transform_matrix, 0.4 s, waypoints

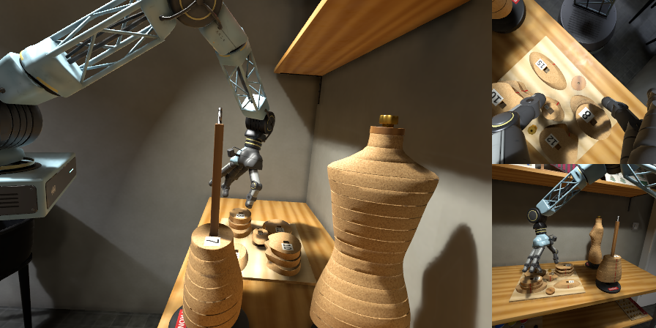R 674 90 173, -29 -8 -95, -31 95 1, 104, tips 0 -64 176, 30 124 157, 0 62 178, -30 125 157. Camera 329 -734 449, 40 90 -17, 92 -40 7
matrix: -0.909 -0.305 -0.285 0.674 -0.293 0.952 -0.085 0.090 0.297 0.006 -0.955 0.173; gripper: 0.104; thumb: 0.000 -0.064 0.176; index: 0.030 0.124 0.157; middle: 0.000 0.062 0.178; ring: -0.030 0.125 0.157

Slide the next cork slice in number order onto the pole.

matrix: -0.659 -0.643 -0.390 0.704 -0.555 0.766 -0.325 0.138 0.508 0.002 -0.861 0.158; index: 0.030 0.124 0.158; middle: 0.000 0.063 0.178
